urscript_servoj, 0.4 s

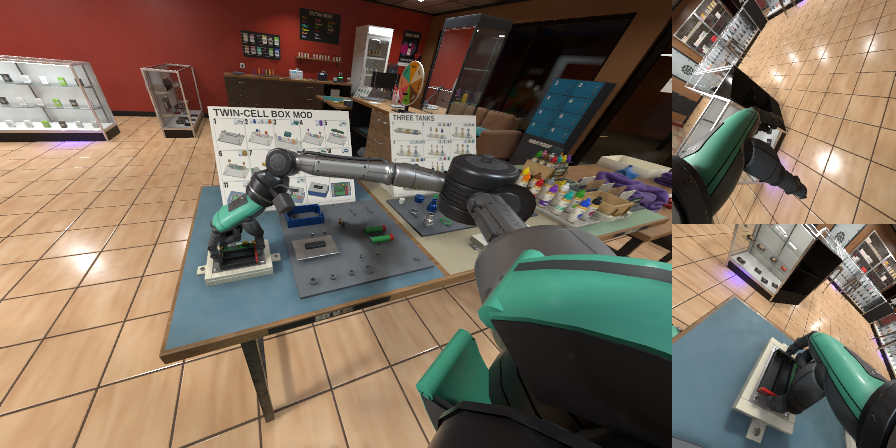R joints 99 58 -93 100 111 -54 -35, 515 -148 43, 1 2 -100, 34 94 3, 47, tips 14 5 124, 14 88 126, 6 45 63, -10 43 56, -22 42 51. L joints 109 67 -60 106 69 -112 58, 475 360 298, 0 0 -100, -85 -53 0, 96, tips 15 12 123, 21 -106 124, 4 -106 125, -13 -107 122, -28 -104 102. Torso joints 230. Base. Head -40 30. Camera 129 -58 396, 58 -56 -59, -64 -76 9
servoj([1.7264, 1.0159, -1.6241, 1.7473, 1.9406, -0.9506, -0.6189]) # right
rq_move(130) # right
set_thumb([0.014, 0.005, 0.124]) # right
set_index([0.014, 0.088, 0.126]) # right
set_middle([0.006, 0.045, 0.063]) # right
set_ring([-0.010, 0.043, 0.056]) # right
set_little([-0.022, 0.042, 0.051]) # right
servoj([1.9076, 1.1767, -1.0470, 1.8477, 1.1975, -1.9569, 1.0045]) # left
rq_move(0) # left
set_thumb([0.015, 0.012, 0.123]) # left
set_index([0.021, -0.106, 0.124]) # left
set_middle([0.004, -0.106, 0.125]) # left
set_ring([-0.013, -0.107, 0.122]) # left
set_little([-0.028, -0.104, 0.102]) # left
set_torso([0.230])
set_base([0.000, 0.000, 0.0000])
set_head([-0.7038, 0.5223])

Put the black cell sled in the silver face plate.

servoj([1.7289, 1.0163, -1.6175, 1.7483, 1.9414, -0.9630, -0.6132]) # right
rq_move(126) # right
set_thumb([0.015, 0.004, 0.124]) # right
set_index([0.014, 0.089, 0.126]) # right
set_ring([-0.010, 0.042, 0.056]) # right
servoj([1.9092, 1.1766, -1.0460, 1.8476, 1.1981, -1.9583, 1.0040]) # left
set_base([0.000, 0.000, -0.0001])
